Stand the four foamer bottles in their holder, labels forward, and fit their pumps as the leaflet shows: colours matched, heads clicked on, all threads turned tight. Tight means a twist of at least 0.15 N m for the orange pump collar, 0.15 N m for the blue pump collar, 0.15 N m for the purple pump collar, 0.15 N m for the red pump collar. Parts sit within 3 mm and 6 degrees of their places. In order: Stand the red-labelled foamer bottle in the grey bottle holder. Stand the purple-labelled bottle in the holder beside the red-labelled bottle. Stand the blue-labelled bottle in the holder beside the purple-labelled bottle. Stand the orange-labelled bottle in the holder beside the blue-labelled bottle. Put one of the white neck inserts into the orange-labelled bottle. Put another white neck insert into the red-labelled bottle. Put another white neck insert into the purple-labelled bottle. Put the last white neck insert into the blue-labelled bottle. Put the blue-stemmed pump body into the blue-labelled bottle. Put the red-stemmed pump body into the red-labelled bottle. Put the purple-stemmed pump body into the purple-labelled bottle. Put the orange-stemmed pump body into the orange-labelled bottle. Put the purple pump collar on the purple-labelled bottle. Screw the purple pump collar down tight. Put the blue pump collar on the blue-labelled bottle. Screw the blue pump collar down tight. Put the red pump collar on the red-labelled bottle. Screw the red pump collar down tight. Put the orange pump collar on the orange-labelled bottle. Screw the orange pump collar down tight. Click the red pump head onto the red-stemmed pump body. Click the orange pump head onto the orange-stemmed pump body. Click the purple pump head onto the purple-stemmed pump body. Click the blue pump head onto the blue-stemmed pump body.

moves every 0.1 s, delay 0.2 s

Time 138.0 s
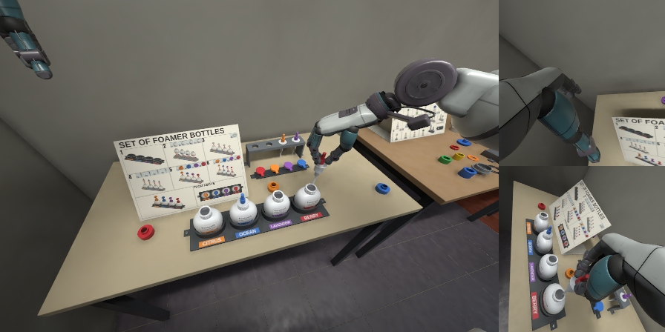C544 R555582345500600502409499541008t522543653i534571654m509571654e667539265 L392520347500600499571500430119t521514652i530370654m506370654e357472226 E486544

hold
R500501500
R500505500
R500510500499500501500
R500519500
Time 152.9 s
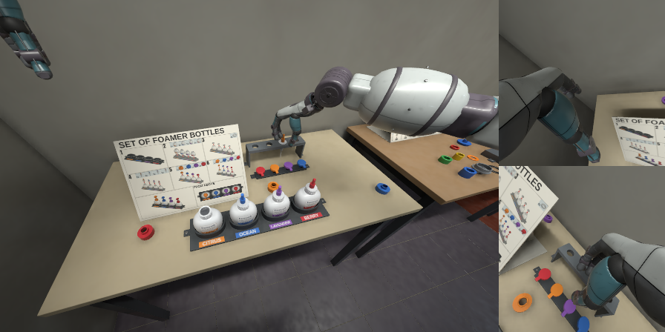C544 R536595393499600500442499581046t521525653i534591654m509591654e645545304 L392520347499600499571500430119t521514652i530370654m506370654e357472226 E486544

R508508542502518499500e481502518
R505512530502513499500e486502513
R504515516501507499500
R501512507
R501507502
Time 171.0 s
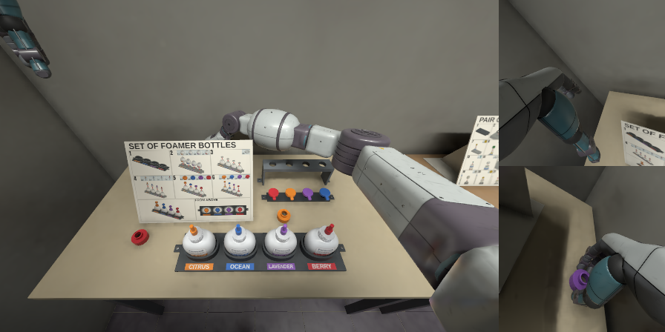C544 R456639408499600501404499529044t522527653i534591655m509591655e575574339 L392520347500600499571500430119t521514652i530370654m506370654e357472226 E486544

Rt501515497i499491499m500491498
hold
Rt501515497
hold
hold
R500496500e501495501
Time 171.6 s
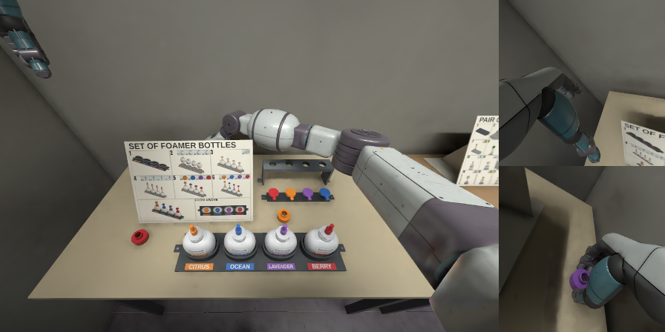C544 R456639408499600501404499529040t522530653i533590655m509590654e575574339 L392520347500600499571500430119t521514652i530370654m506370654e357472226 E486544

R500490500e501492502
R501479500e504488502
R501470498e506486502
R502458497e508480503
R502450496e509476504
R503445495e509474504
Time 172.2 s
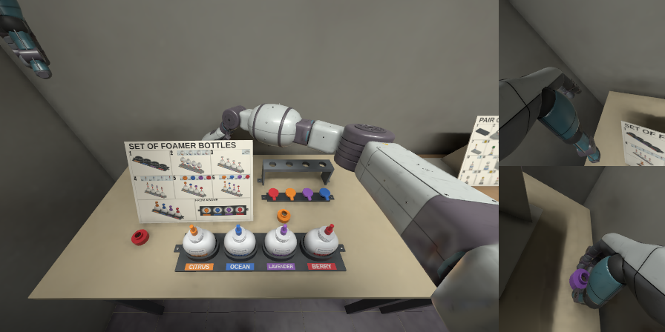C544 R457632408499600501404499529040t522530653i533590655m509590654e577570340 L392520347500600499571500430119t521514652i530370654m506370654e357472226 E486544

R504444495e509474503
R504442495e508472502
R505442494e507472502
R506442493e507473501
R507444492e508474500
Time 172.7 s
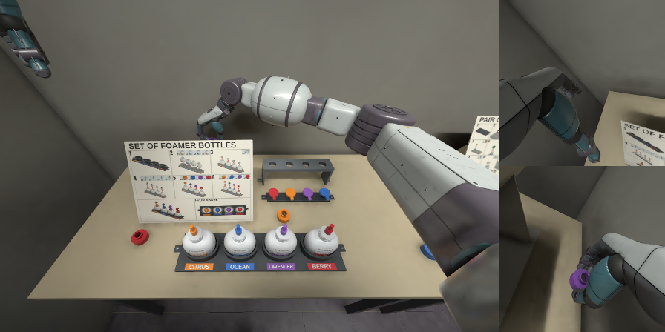C544 R458605405499600501404498529040t522530653i533590655m509590654e581557342 L392520347500600499571500430119t521514652i530370654m506370654e357472226 E486544

R510445488500499500500e510475499
R514449483500498500500e515477497
R519454477499497500500e520480495
R523458471499497500500e524483493
R527466466499496500500e530487490
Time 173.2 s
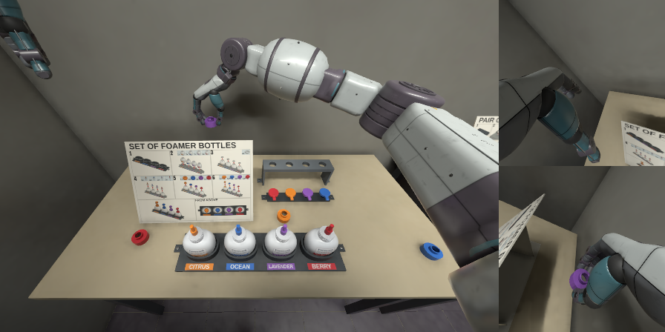C544 R463577399499600502404498528040t522530653i533590655m509590654e587544341 L392520347500600499571500430119t521514652i530370654m506370654e357472226 E486544

R530473462499496500500e535490487
R533481459499495500500e537494485
R535486457499495500500e539497482
R536490455499495499500e540500480
R535492455499495499500e538498479
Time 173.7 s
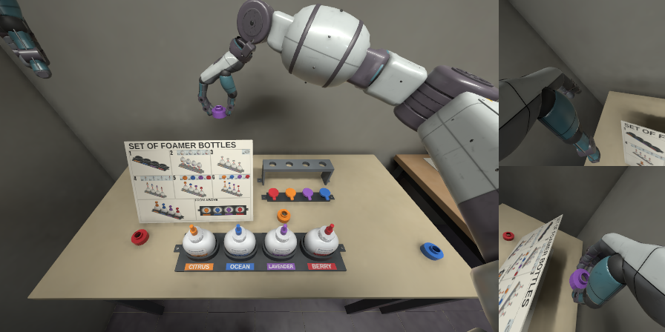C544 R476560382498600502402498521040t522530653i533590655m509590654e603537335 L392520347500600499571500430119t521514652i530370654m506370654e357472226 E486544

R532494459499495499500
R528494465498496500500
R520496475498497500500
R513498484
R506500493
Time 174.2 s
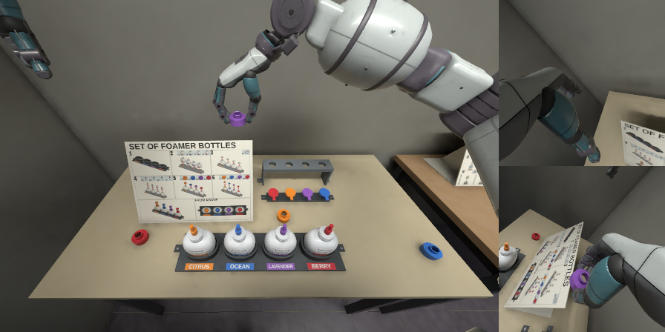C544 R493557361499600502401498514040t522530653i533590655m509590654e621537325 L392520347500600499571500430119t521514652i530370654m506370654e357472226 E486544

hold
hold
hold
hold
B497502497
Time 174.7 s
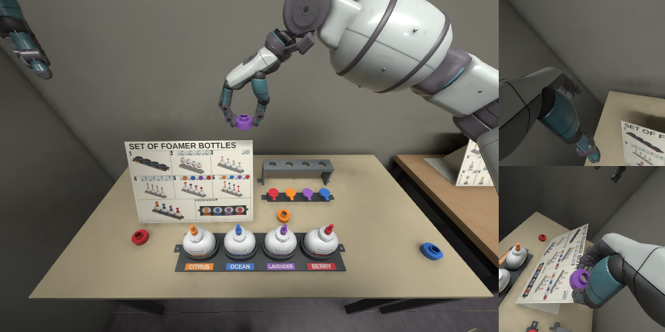C544 R496556356499600501401498512040t522530653i533590655m509590654e625538323 L392520347500600499571500430119t521514652i530370654m506370654e357472226 E486544

B488507490
B476515480
B463523470
R499495493 B454530462
B448534457
